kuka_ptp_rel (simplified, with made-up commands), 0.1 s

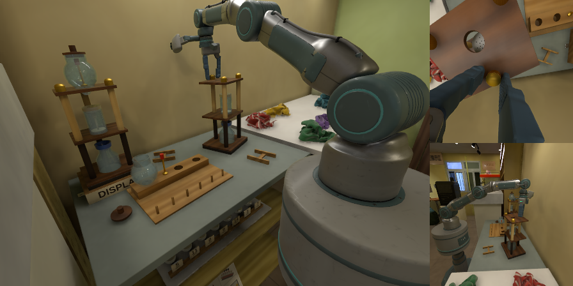R joints -10 56 30 -1 96 15, 748 118 354, -2 -1 -100, 10 99 -2, 34. Torso joints 197. Base. Camera -227 411 453, 87 -27 -41, -32 -95 -6

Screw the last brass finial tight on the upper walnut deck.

PTP_REL {A1 0.10, A2 -1.13, A3 2.08, A4 0.24, A5 -1.20, A6 -11.66}
